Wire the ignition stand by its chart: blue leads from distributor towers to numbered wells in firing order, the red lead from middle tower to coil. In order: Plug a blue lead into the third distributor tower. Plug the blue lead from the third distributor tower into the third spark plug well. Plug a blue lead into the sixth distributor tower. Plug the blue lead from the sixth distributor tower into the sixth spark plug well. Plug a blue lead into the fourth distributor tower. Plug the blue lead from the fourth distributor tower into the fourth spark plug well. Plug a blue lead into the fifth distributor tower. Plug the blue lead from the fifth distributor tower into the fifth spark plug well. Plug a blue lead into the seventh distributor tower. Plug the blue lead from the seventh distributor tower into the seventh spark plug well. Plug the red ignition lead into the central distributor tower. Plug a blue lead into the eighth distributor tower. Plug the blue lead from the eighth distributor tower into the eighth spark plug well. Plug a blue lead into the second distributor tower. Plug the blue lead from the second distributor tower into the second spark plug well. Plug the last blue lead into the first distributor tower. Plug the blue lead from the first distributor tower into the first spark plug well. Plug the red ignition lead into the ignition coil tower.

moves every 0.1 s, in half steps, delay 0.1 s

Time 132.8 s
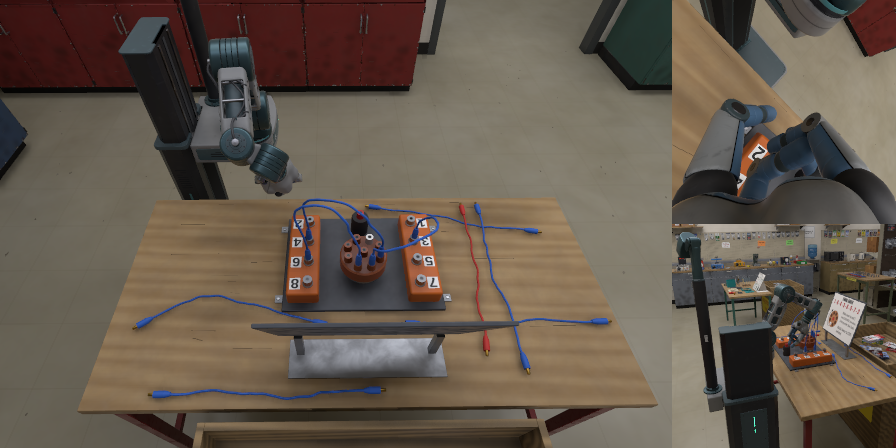C551 R459699453495580560600503504023t500473658i485500630m500516657r523500597e440615466

hold
R500504503504500501500
hold
hold
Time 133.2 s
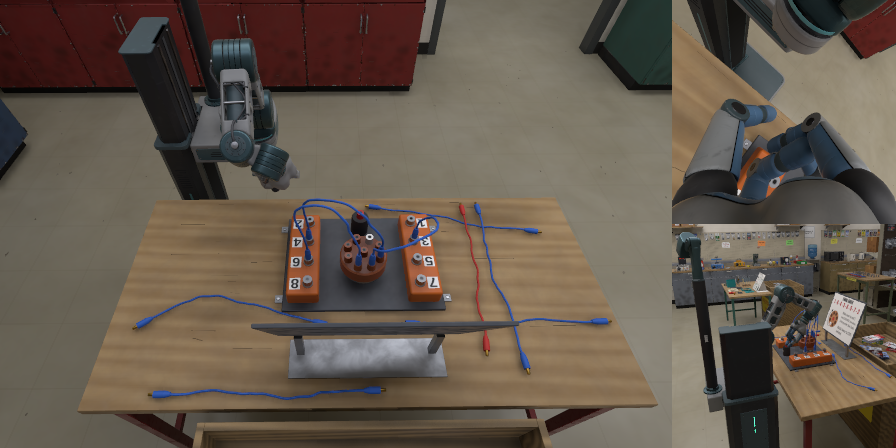C551 R458698456493577564600509501023t500473658i485500630m500516657r523500597e441616466

hold
B503500501
B510500503
B521500506
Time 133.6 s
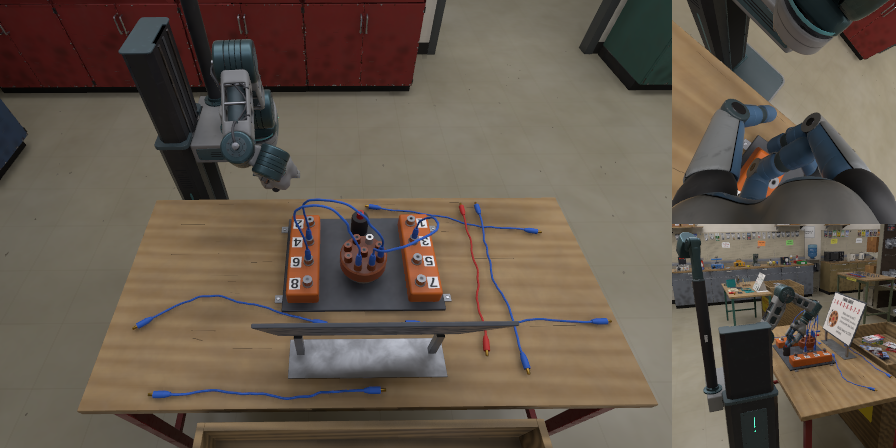C551 R459698456493576564600508501023t500473658i485500630m500516657r523500597e442616466

B533500510
B543501513
B551501515
B557501515
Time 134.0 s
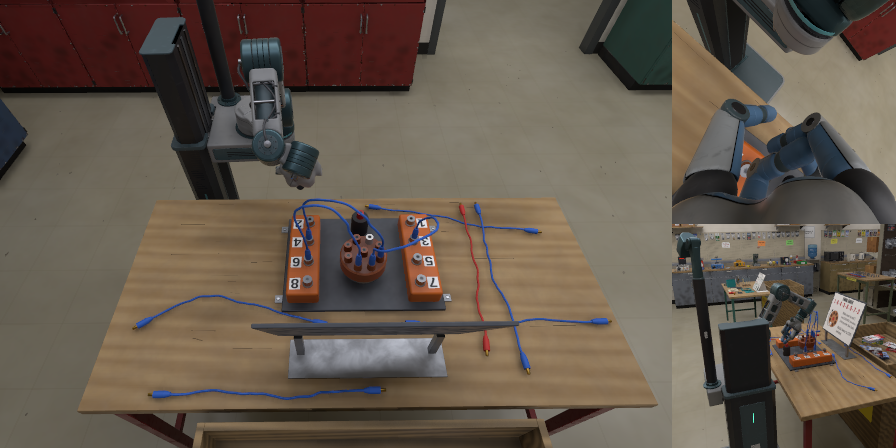C551 R477698459491576564600508505023t500473658i485500630m500516657r523500597e457616467

B562501516
B565501519
B565501519
B563501518
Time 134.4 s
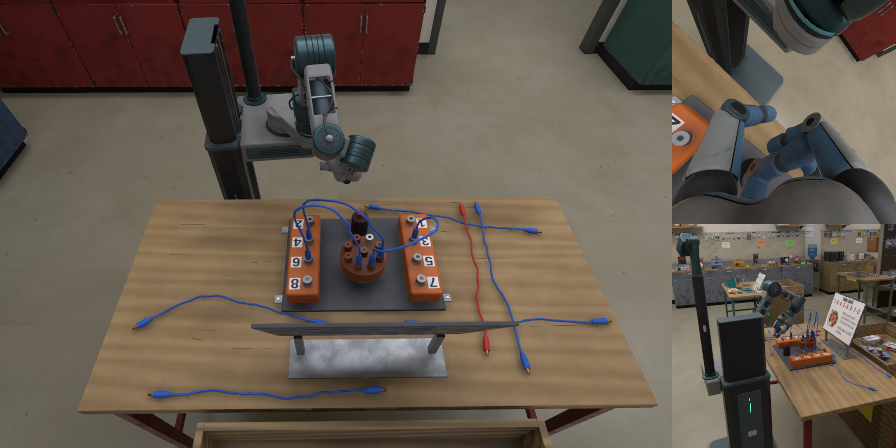C551 R509698464487576563599509510023t500473658i485500630m500516657r523500597e487616472

B559501516
B553501515
B545501512
R497498500 B536500509
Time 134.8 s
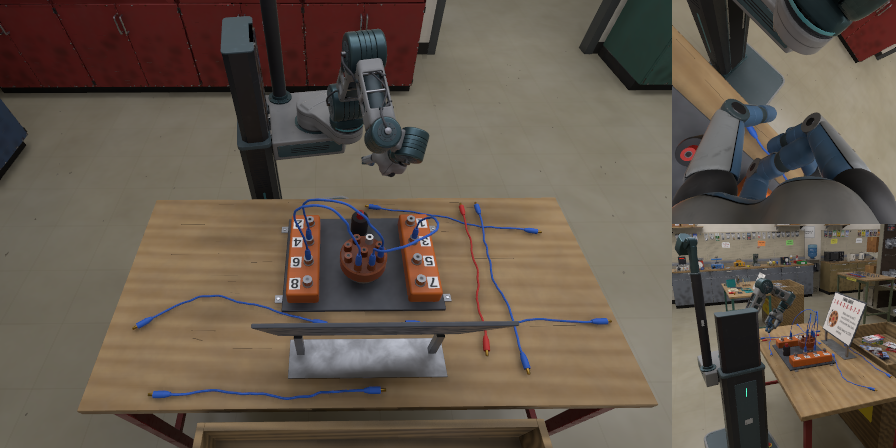C551 R537698471484576562598509515023t500473658i485500630m500516657r523500597e516616477

B526500506
B515500504
B507500502
B509500497
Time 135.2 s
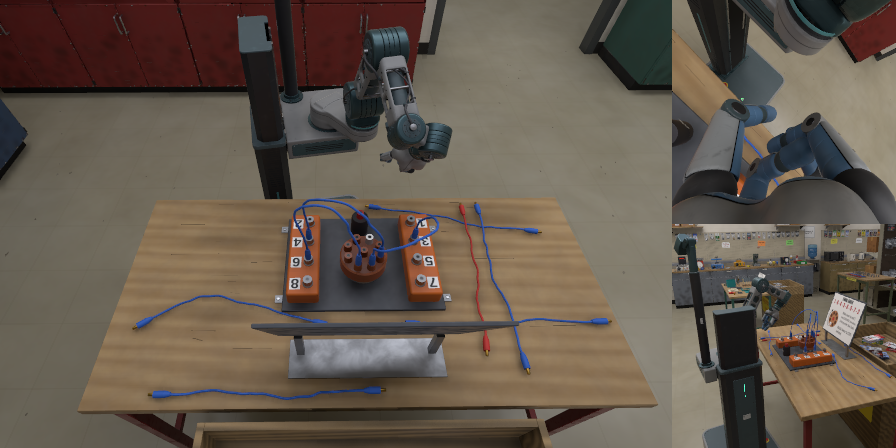C551 R548698474483576562598509517023t500473658i485500630m500516657r523500597e530616480

B519500494
B532500490
B542500487
B550499484
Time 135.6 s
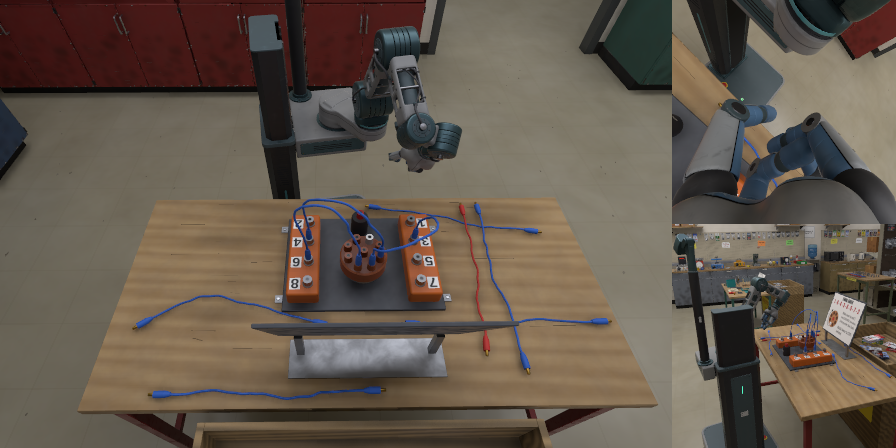C551 R556698474484576563599508515023t500473658i485500630m500516657r523500597e537616481

B557499482
B562499482
B564499481
B565499480
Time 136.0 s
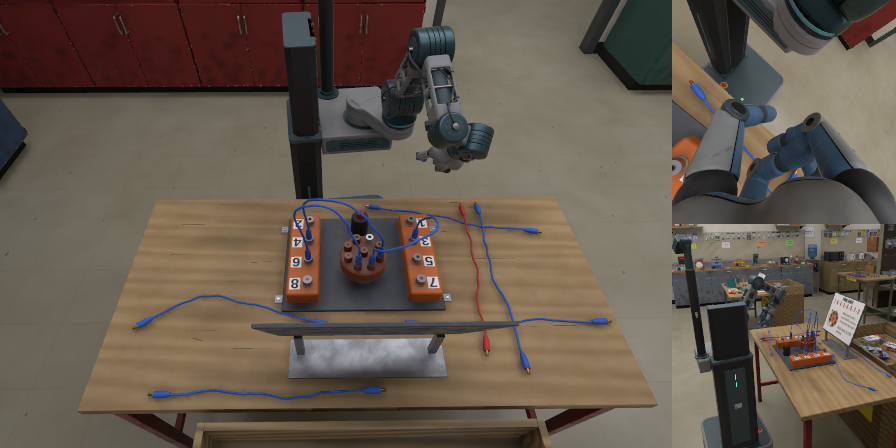C551 R578698474488576563599509509023t500473658i485500630m500516657r523500597e558616482

B564499481
B560499482
B554499484
B546499487
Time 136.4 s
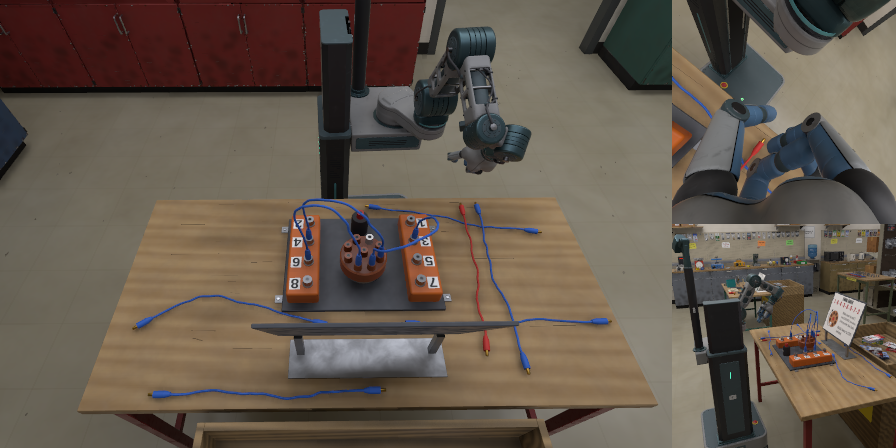C551 R601698472491576564600509503023t500473658i485500630m500516657r523500597e582616481

B537499490
B527500493
B516500497
hold
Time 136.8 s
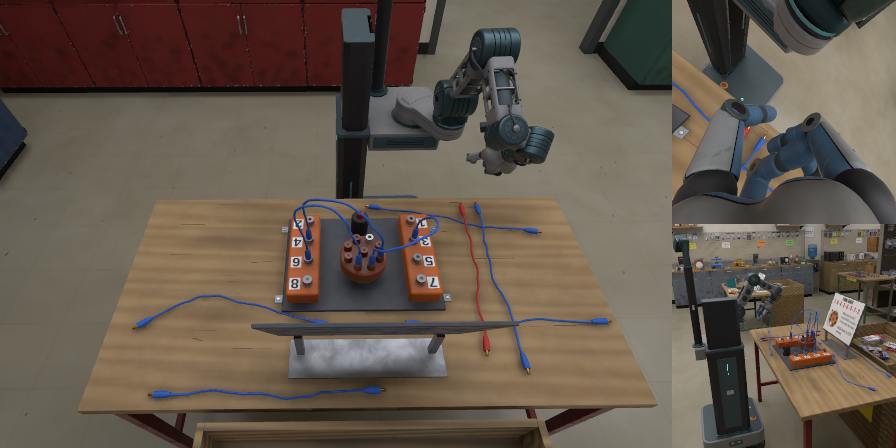C551 R613698471493576564600509501023t500473658i485500630m500516657r523500597e596616481

hold
hold
hold
R511528489
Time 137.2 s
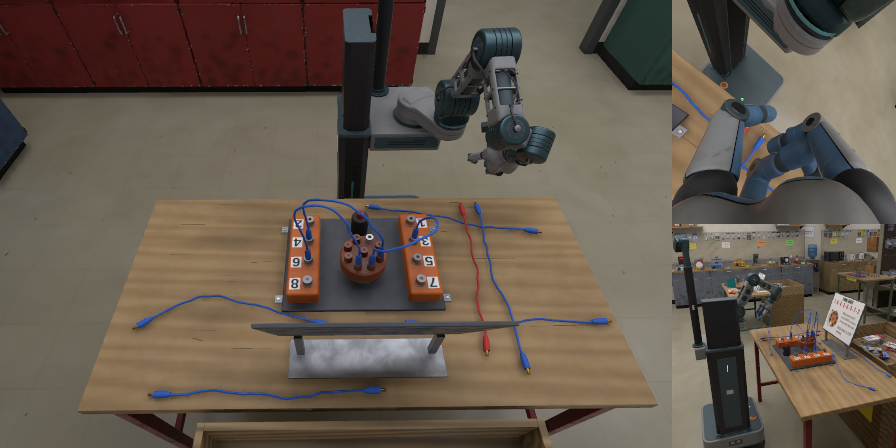C551 R613698471493576564600509500023t500473658i485500630m500516657r523500597e597616480

R517554477
R518574470
R521588467499498501500
R524596467
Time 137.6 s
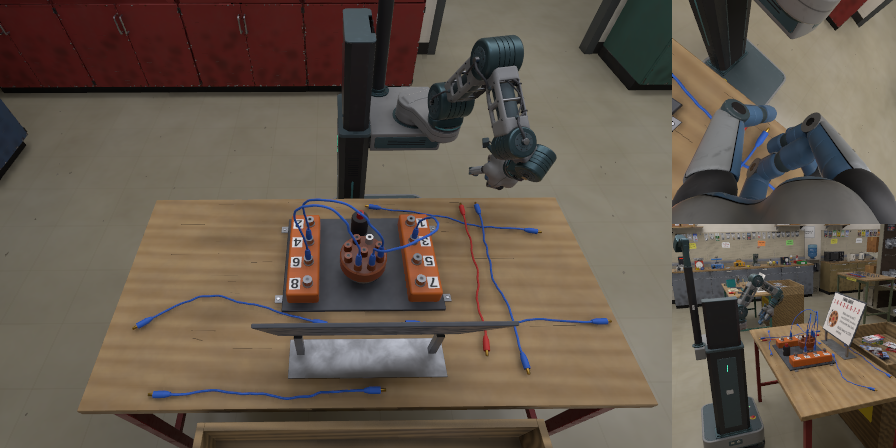C551 R616710466493576565600509501023t500473658i485500630m500516657r523500597e597619475

R524598467497502500500
R520592472
R517578477496502499500
R513554484
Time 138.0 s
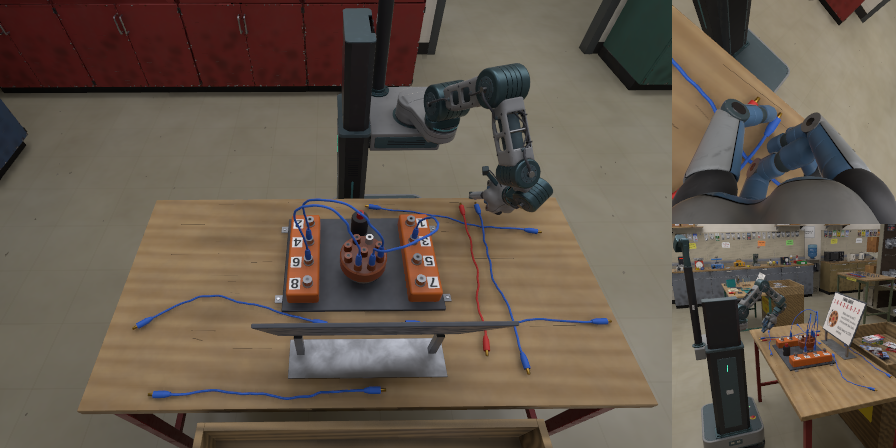C551 R620730460493575565600509500023t500473658i485500630m500516657r523500597e601630463

R506526491
hold
hold
hold
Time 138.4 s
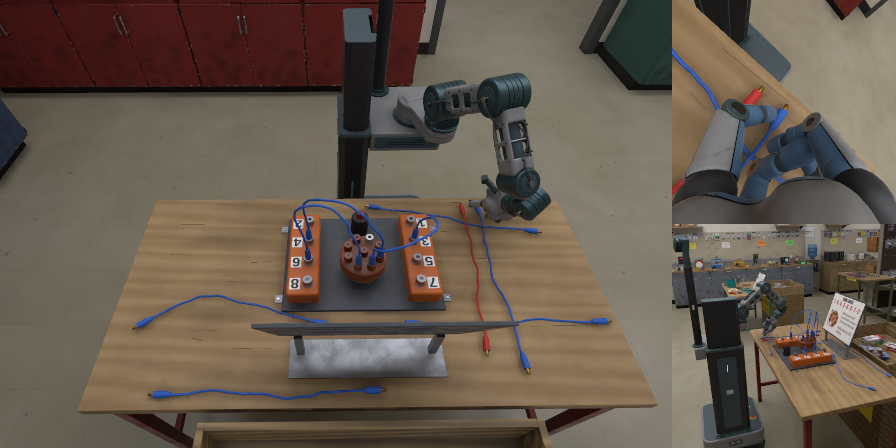C551 R621735459493576564600509500023t500473658i485500630m500516657r523500597e603635460

hold
R501518507
R503536517500498500500
R503540520
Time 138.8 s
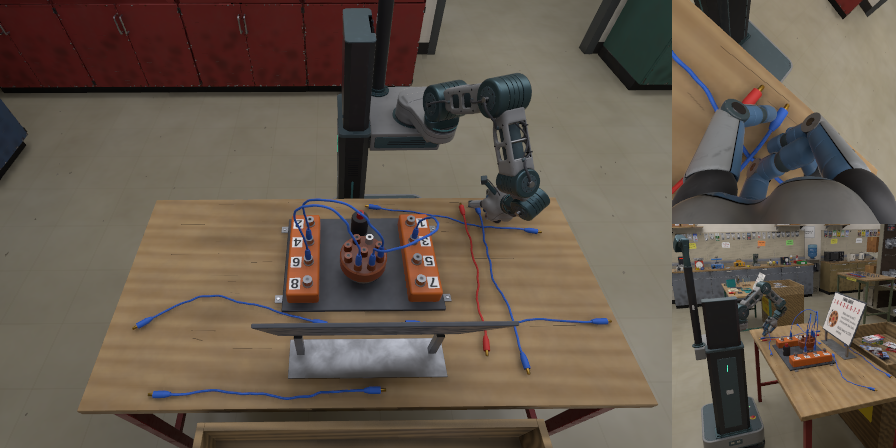C551 R622736459493576564600509500023t500473658i485500630m500516657r523500597e603635460

R503534517
R502524510
R501516504
hold
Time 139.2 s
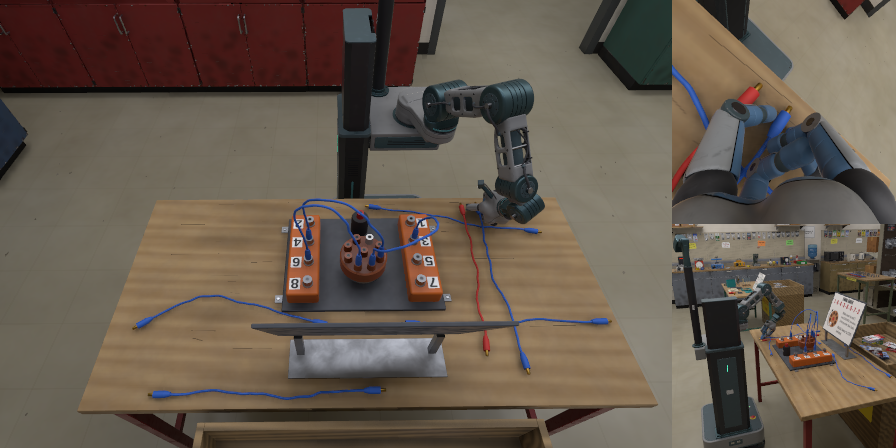C551 R622744462493576564600509501023t500473658i485500630m500515657r523500597e605638458

R499506501m500501502
Rm500502503
hold
Rm500503503
Rt500513500m500500501
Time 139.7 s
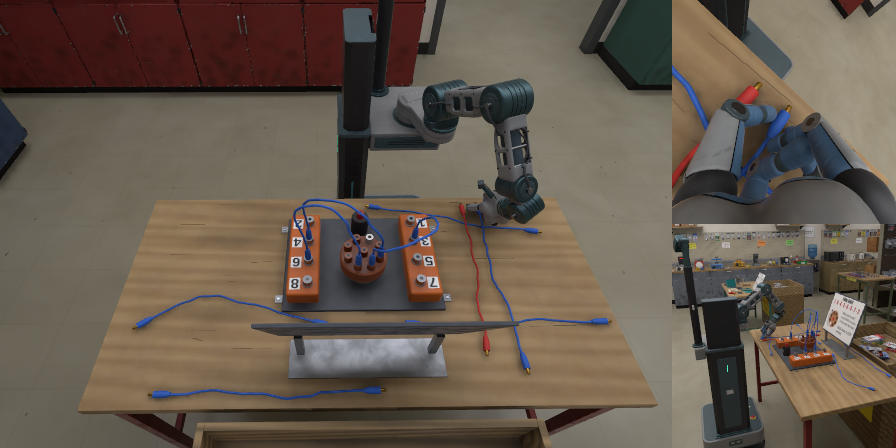C551 R622744462493576564600508501022t500473658i485500630m500514657r523500597e605638458

Rt500515498m500486493
Rt500516497m500484491
Rt500519492
Rt500520491
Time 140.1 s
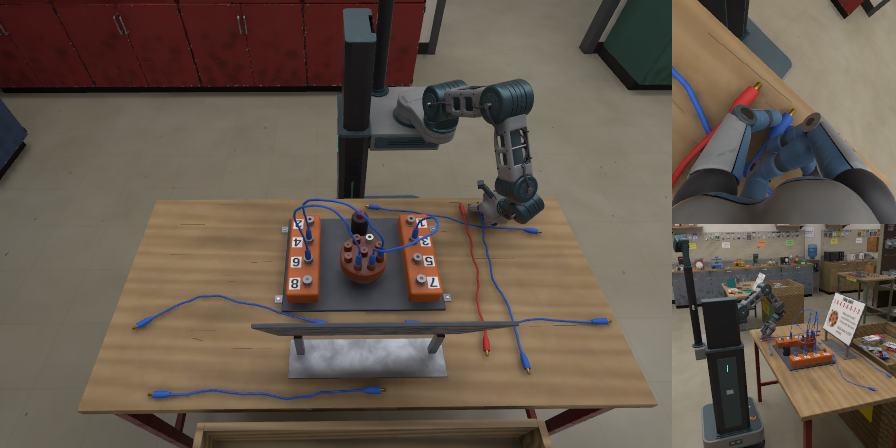C551 R622744462493576564600508501011t500482658i485500630m500512656r523500597e605638458

hold
Rt500517492
R501506501500500500500
hold
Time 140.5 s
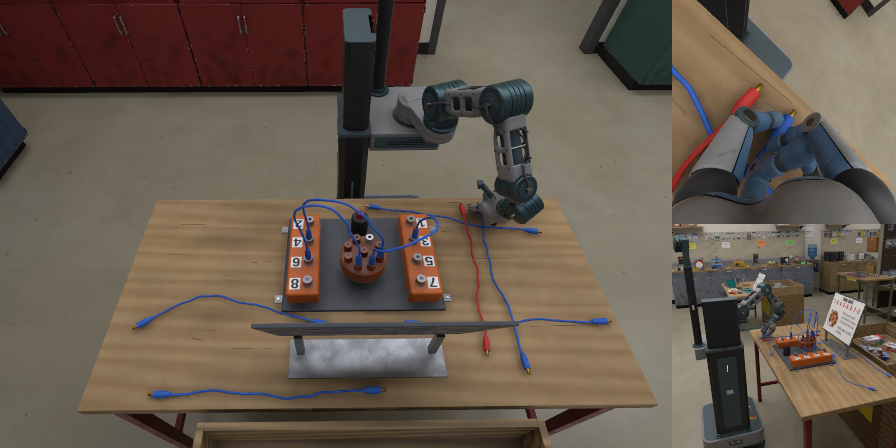C551 R622744462493576564600508501009t500485658i485500630m500514657r523500597e605638458

hold
hold
hold
hold
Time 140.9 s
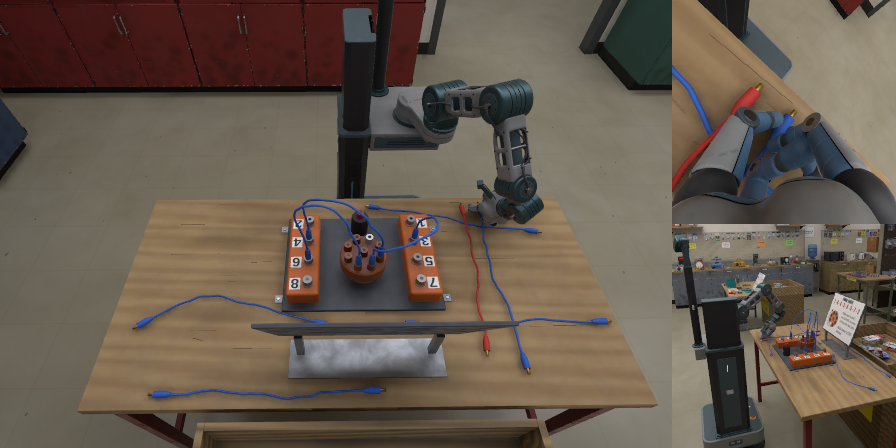C551 R622744462493576564600508501009t500485658i485500630m500514657r523500597e605638458

hold
hold
hold
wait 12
R501492501
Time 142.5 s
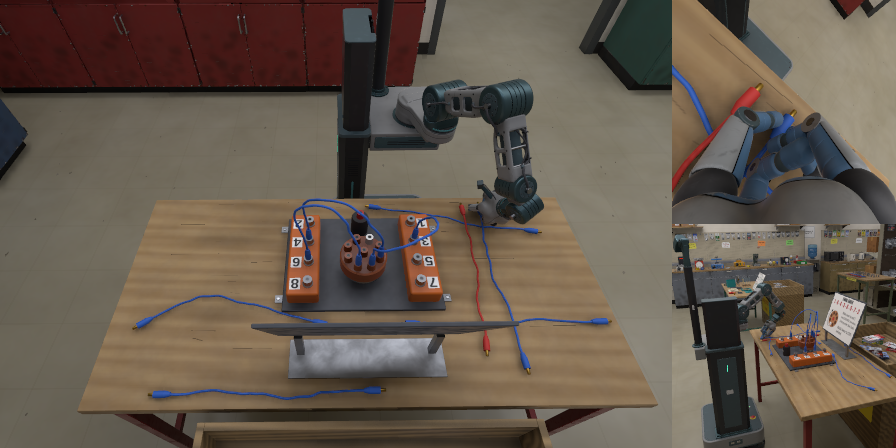C551 R622744462493576564600508501009t500485658i485500630m500514657r523500597e605638458

R500476503
R493446507497500500500
R483420509496498499500t500514493m500481490
R477402512491498494500t500513493
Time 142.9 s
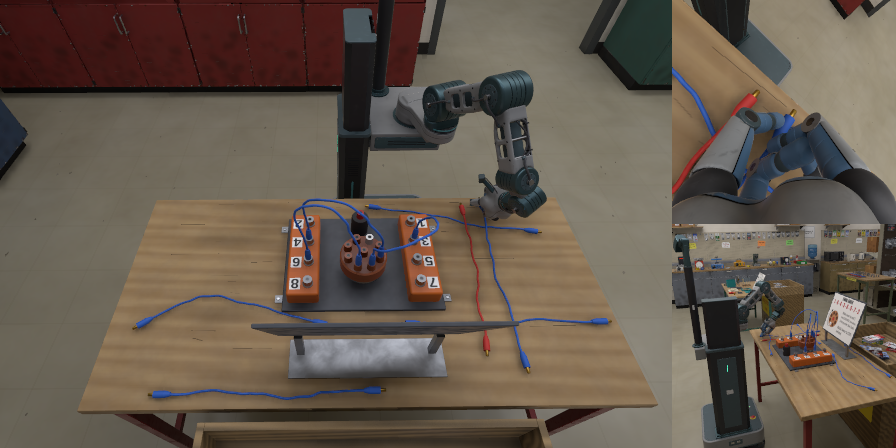C551 R621736463493577563600508501010t500488658i485500630m500516658r523500597e604634461

R476392513489496492500m500480489
R476388513484492490500
R475386512480490489500
R475388512474488489500e440442609
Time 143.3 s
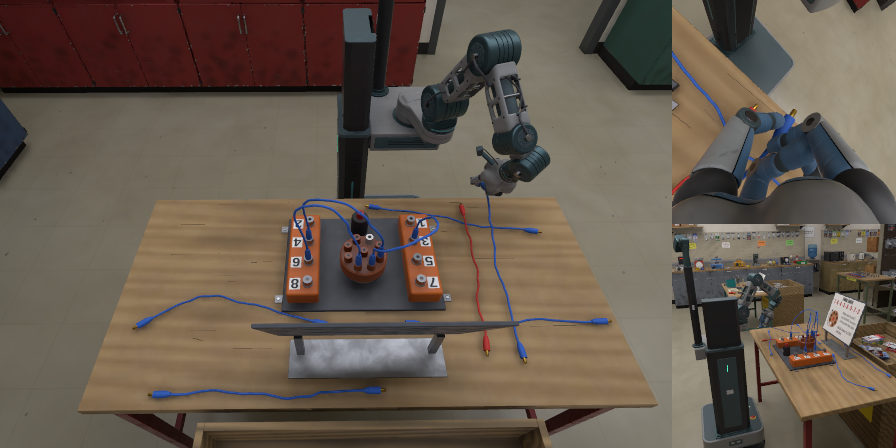C551 R616714465496584554600502504010t500488658i485500630m500516658r523500597e595617477

R472388512470486488500e439456617
R469390509466484486500
R470392507465482488500
R466394506463478489500
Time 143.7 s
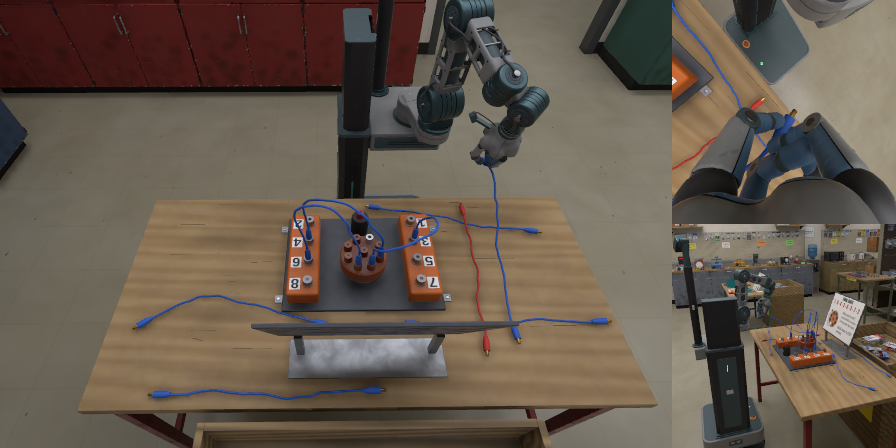C551 R611690467500595532599495515010t500488658i485500630m500516658r523500597e583607503

R462396505460476492500
R456400502459474493500
R452402500458472498500
R445408496459470502500
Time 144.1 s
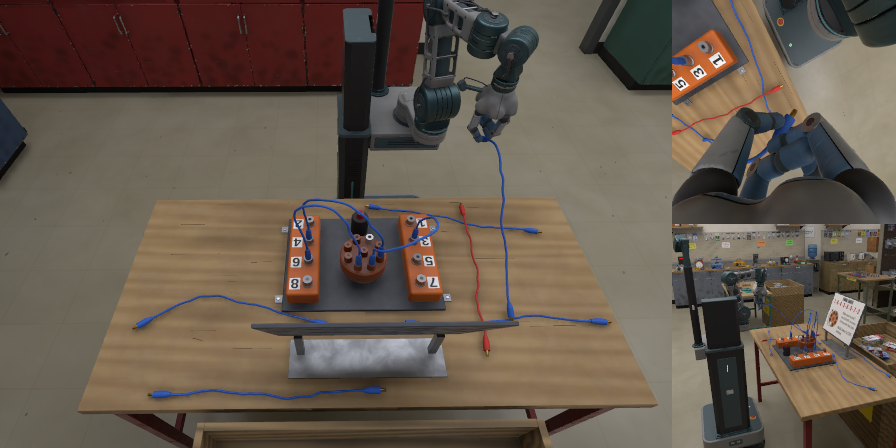C551 R602669467502600502594497533010t500488658i485500630m500516658r523500597e573609526

R439414494460468506500
R426422487462468510500
R415434481465470513500
R405450477470474516500
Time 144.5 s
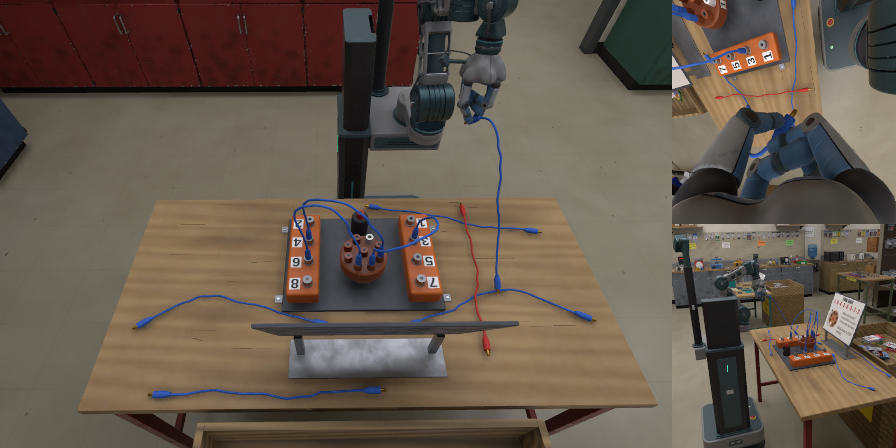C551 R588652465500596474584514552010t500488658i485500630m500516658r523500597e572615541

R399468471475480517500
R396490466478488514500
R398508464480492512500
R399524460483498509500
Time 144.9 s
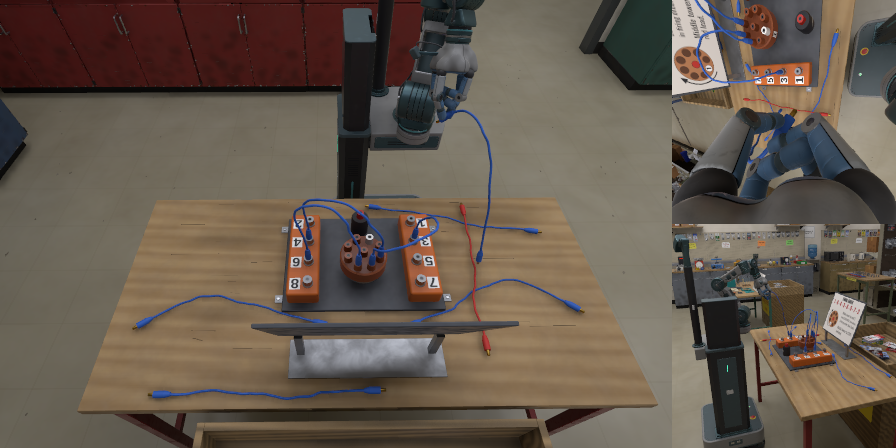C551 R567647458495590457574533559010t500488658i485500630m500516658r523500597e577617544

R402536457484506504500
R408546454483512500500
R410554454484516496500
R413562454483518492500
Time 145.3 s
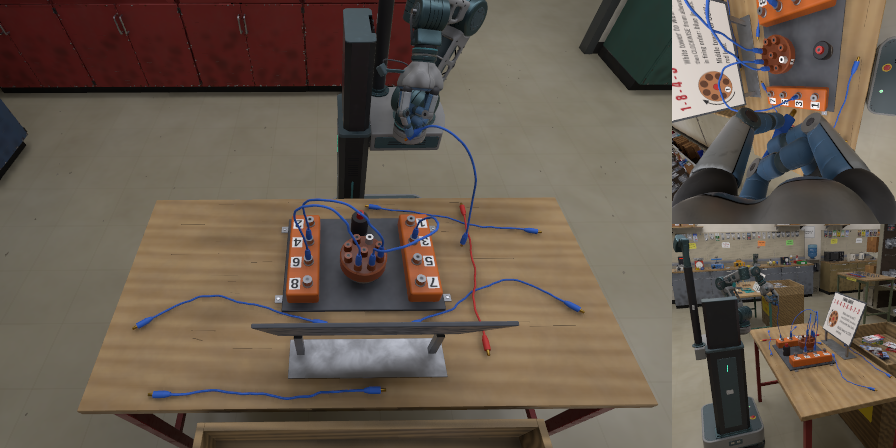C551 R546654449491585447575540552010t500488658i485500630m500516658r523500597e590618535

R419568454483520489500
R423572455481524485500
R429576453481526482500
R433578448483526478500
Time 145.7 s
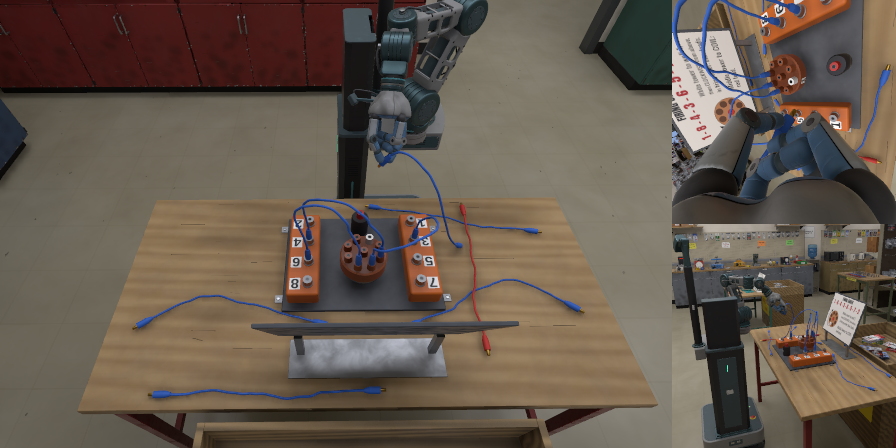C551 R529668439492579439585537536010t500488658i485500630m500516658r523500597e587613526

R439580445481526473500
R443580444481524470500
R449582444481524470500
R454584438483520469500
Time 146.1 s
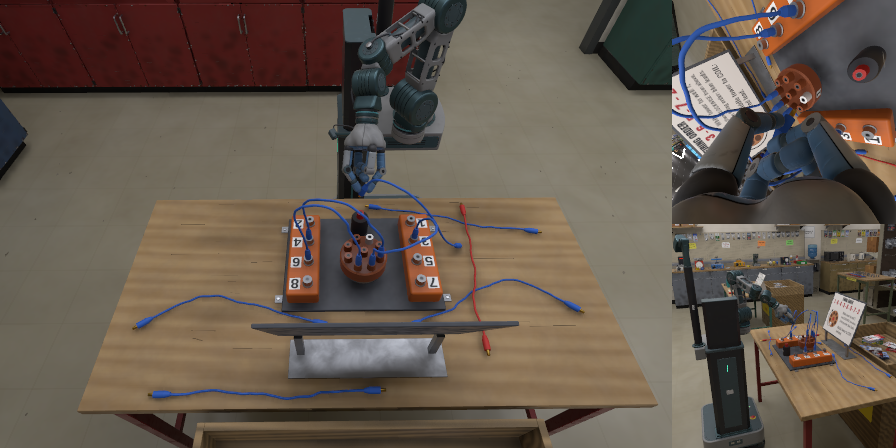C551 R516684428495572431596523517010t500488658i485500630m500516658r523500597e569607516

R463582432484518470500
R474568424490512479500
R488554421494506489500
R499536426
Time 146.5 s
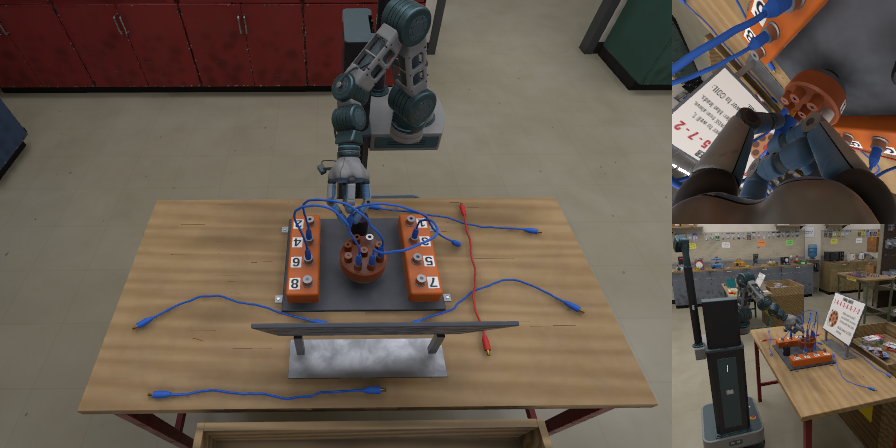C551 R508699413500565424600507506010t500488658i485500630m500516658r523500597e544609501

R504524436
R507516448500502500500
R507512459
R505508477
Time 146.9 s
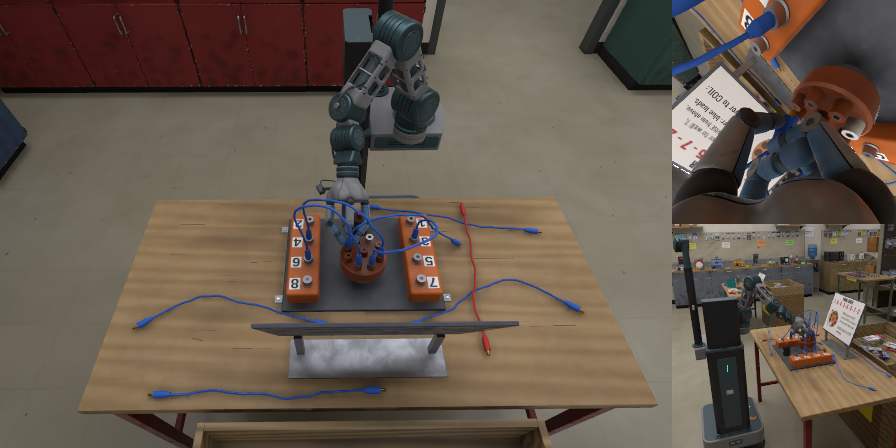C551 R508704401500565424600506505010t500488658i485500630m500516658r523500597e539614491

hold
hold
hold
hold
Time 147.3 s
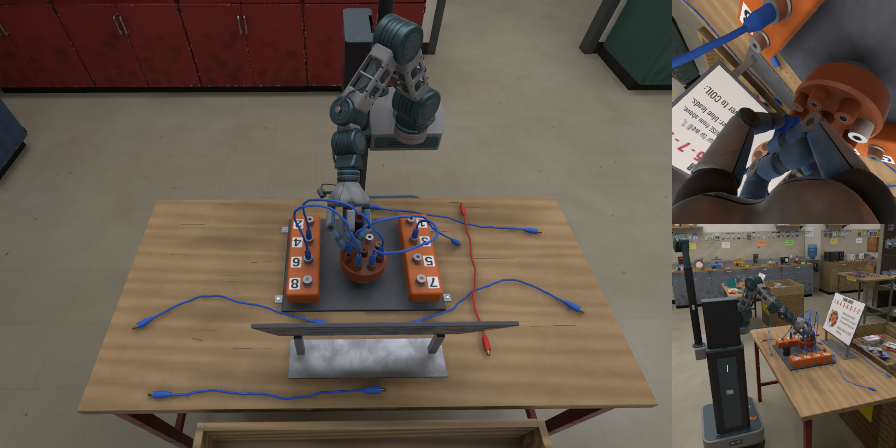C551 R508704399500565424600506505010t500488658i485500630m500516658r523500597e538614489

hold
hold
R499500499501504496500
R499500499503508491500
R499500499501510490500
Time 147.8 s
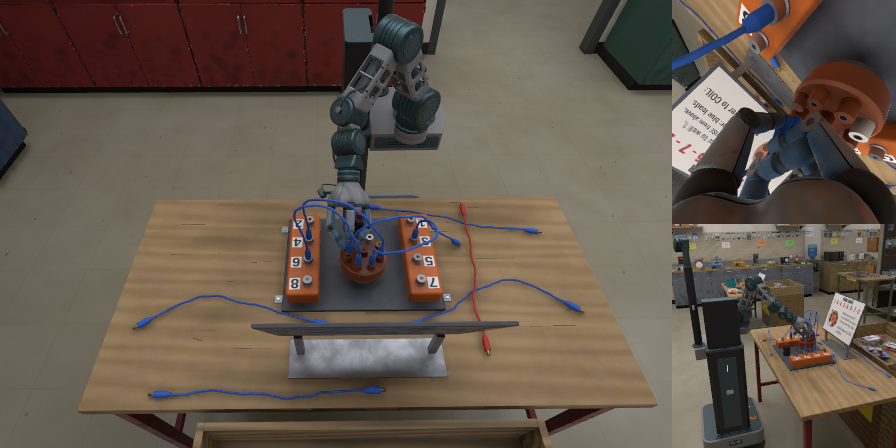C551 R508704399500565424600504503010t500488658i485500630m500516658r523500597e539614489

R500500500501510490500
R500502500501506493500
R500504500
R500510500
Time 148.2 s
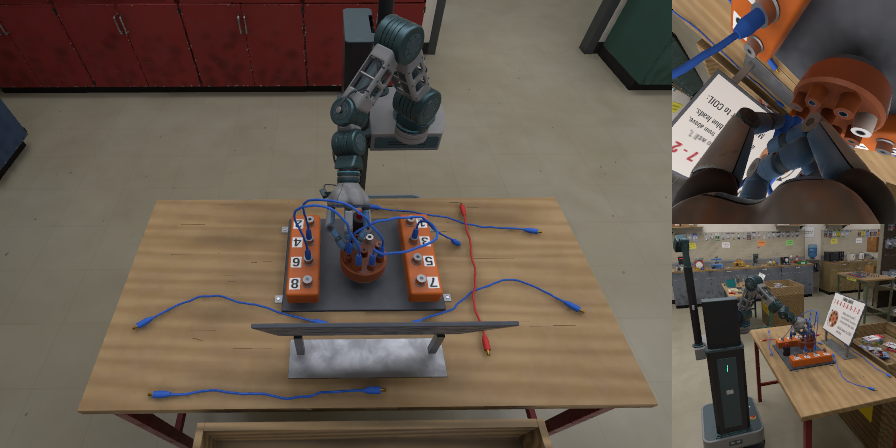C551 R508705399499566425600498497010t500488658i485500630m500516658r523500597e539615489

R500512500
R501512501
R501512501
hold
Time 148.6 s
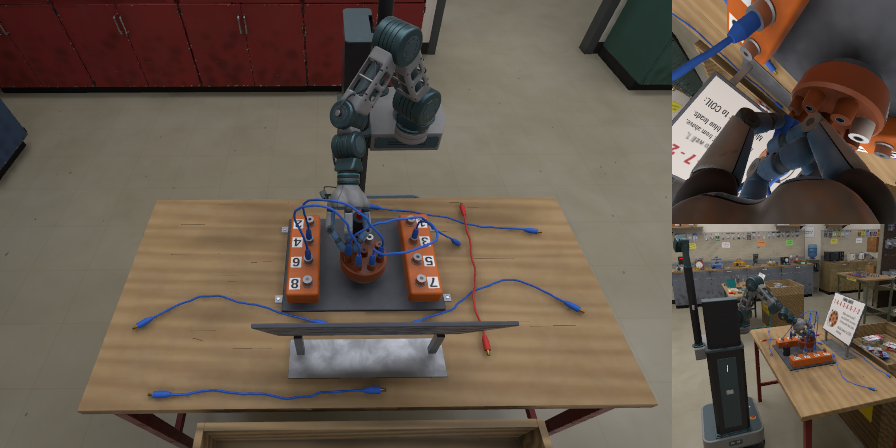C551 R508707399499566425600498498010t500488658i485500630m500516658r523500597e538615488

hold
hold
hold
R500506500
R500510500
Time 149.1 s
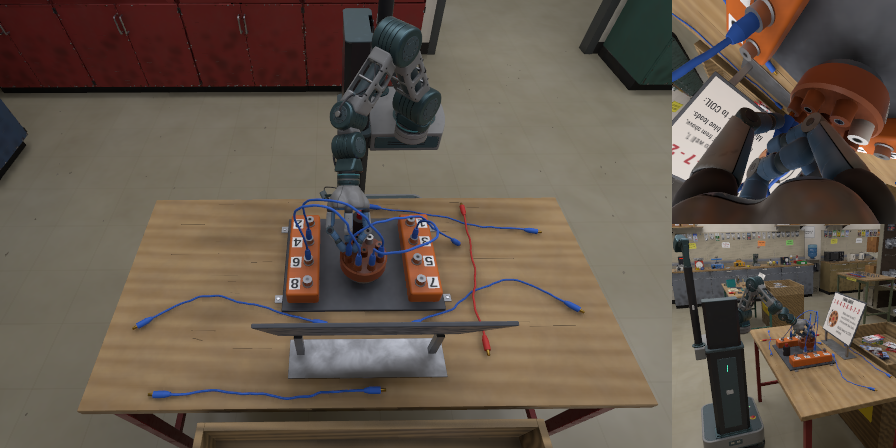C551 R508707399499566425600499498009t500488657i485500630m500516658r523500597e538616488

R500514500
R499518499
R500524500
R500528500
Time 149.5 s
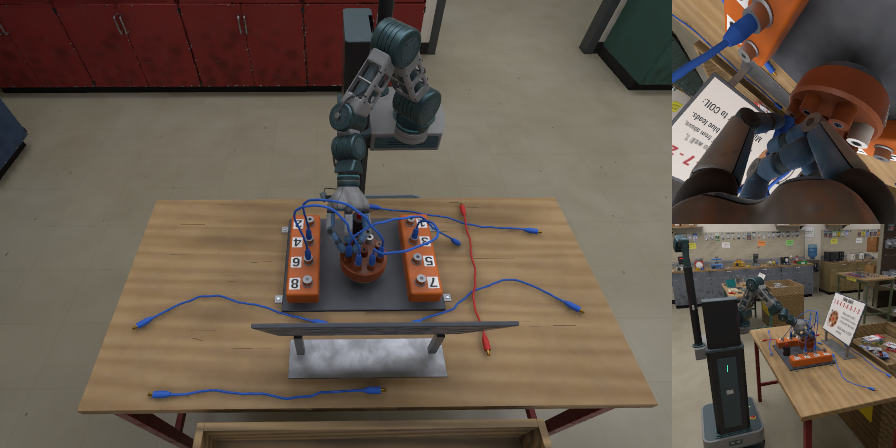C551 R508708399499565424600499498009t500488657i485500630m500517658r523500597e537616487

R500528500
hold
R501516499
hold
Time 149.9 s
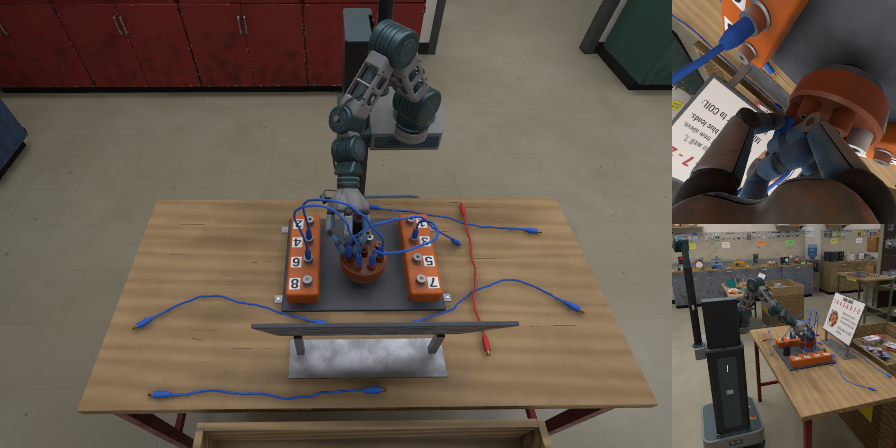C551 R508710399499565424600499498009t500488657i485500630m500517658r523500597e536617486

hold
R501506499
R501496499
R501496499
hold
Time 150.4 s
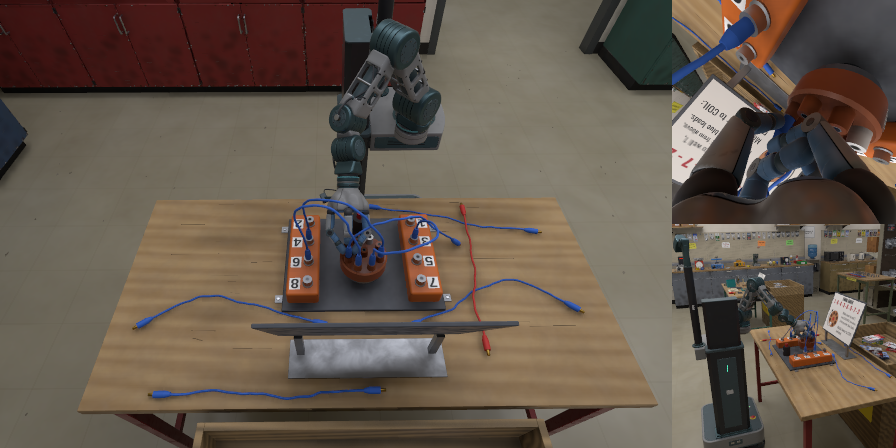C551 R508710399499566425600498498009t500488657i485500630m500517658r523500597e537616487

hold
Rt500490498m500508500
Rm500507499
R500498500t500490498
Rt500486500m500505500
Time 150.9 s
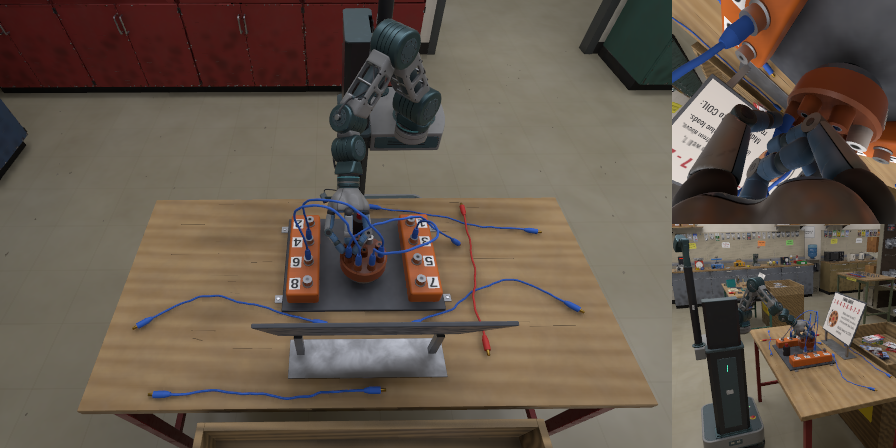C551 R508709399499566425600498498014t500485656i485500630m500518658r523500597e537616487

Rt500493501m500501500
Rt500497502m500499500
hold
hold
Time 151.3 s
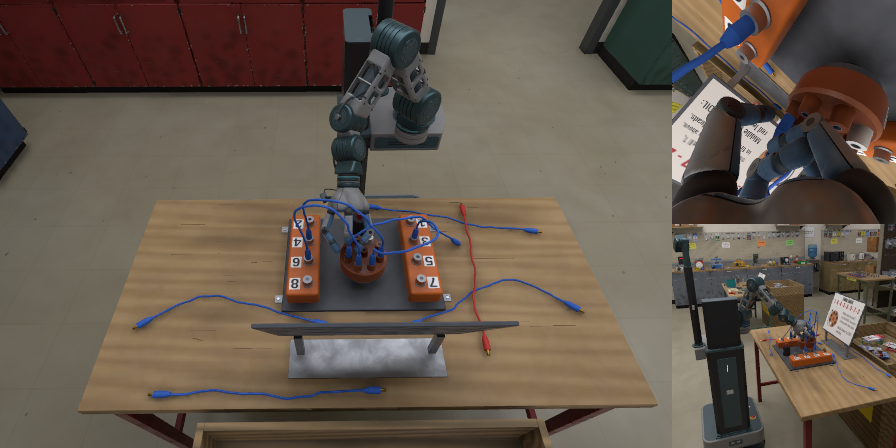C551 R508709399499566425600498498033t500471656i485500630m500524657r523500597e537616487

hold
hold
R500498508
R500496517
R499492530
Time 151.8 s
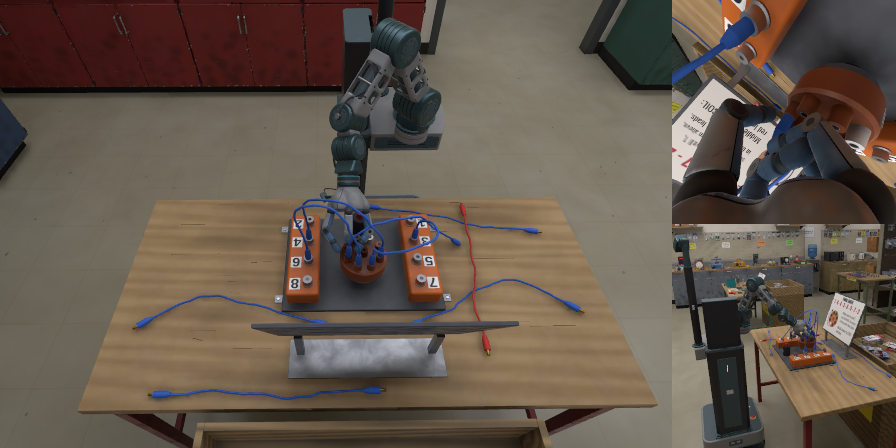C551 R508709400499566425600498498030t500473657i485500630m500522657r523500597e537616487

R500488540
R499484552
R503482562501500499500
R522488566508506494500
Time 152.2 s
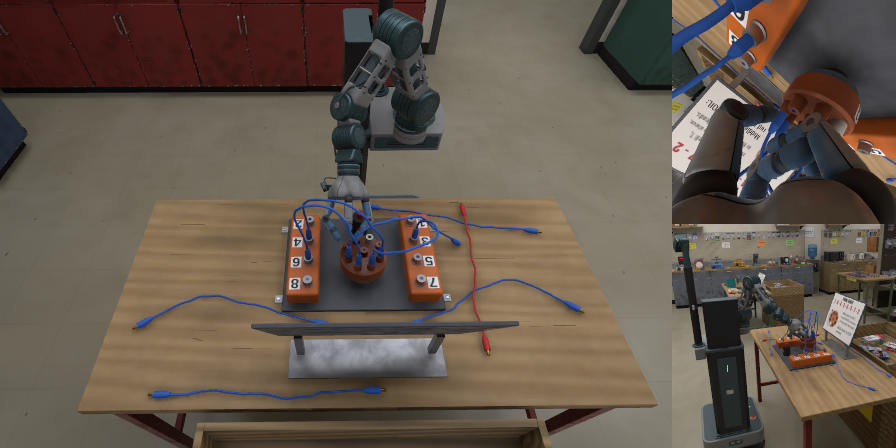C551 R508706409499566425600499497030t500473657i485500630m500522657r523500597e539613493

R549494562518512490500
R573498549531522483500
R582500539538530478500
R588502527539536480500
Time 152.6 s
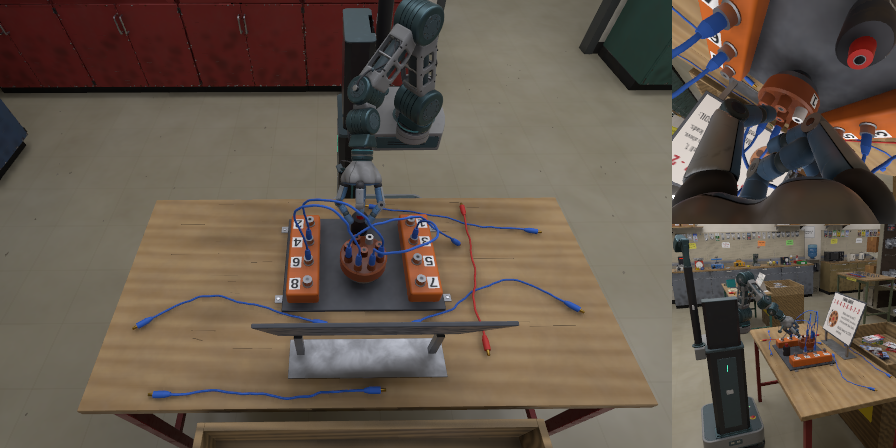C551 R517705420498574433599492488030t500473657i485500630m500522657r523500597e552608501

R591506522538540481500
R595508520532542484500
R595510520528544486500
R598512520523544488500
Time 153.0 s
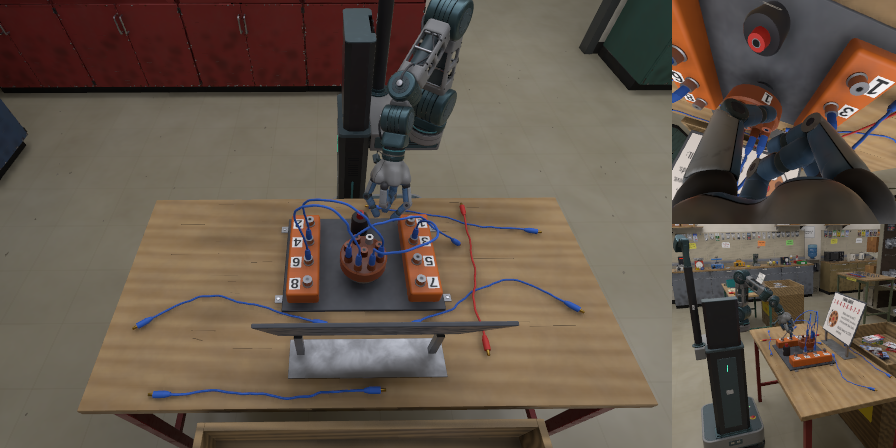C551 R538707426494590457588485455030t500473657i485500630m500522657r523500597e571607504

R599516519520544488500
R599520513518546487500
R595524506521546487500
R592530498524544487500
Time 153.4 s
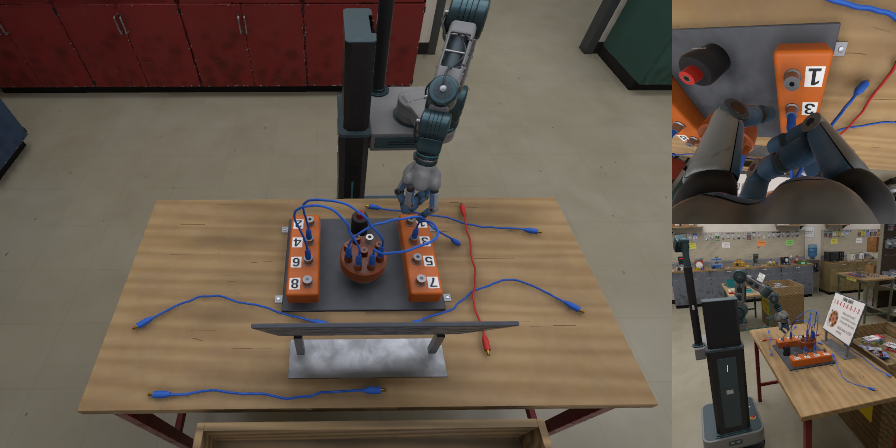C551 R558711430491596472566485427030t500473657i485500630m500522657r523500597e583607504

R590534491527542487500
R589540484530538487500
R586544478530534490500
R583550475524528493500
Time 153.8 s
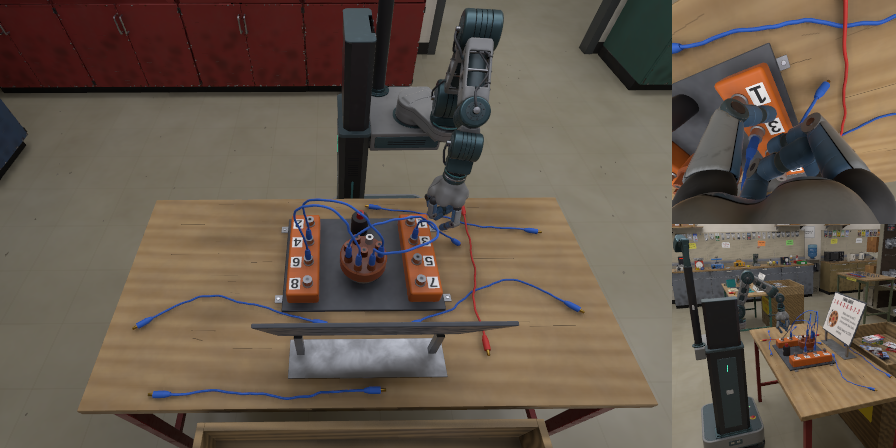C551 R577719428495600494541497409030t500473657i485500630m500522657r523500597e588610491

R578552475517520494500
R566550478510512496500
R552542481504506499500
R530524490501502499500
